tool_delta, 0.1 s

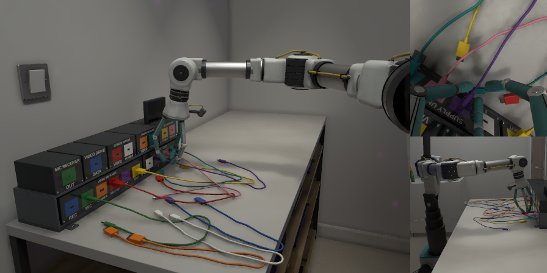R -122 344 1038, -19 98 9, -31 2 -95, 22, tips 0 -17 200, 16 9 200, -14 8 200. Base. Camera 393, 0 25 97, 100 1 0

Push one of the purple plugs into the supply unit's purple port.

R502500500500500500497t500501500i498499500m500500500 B500500500
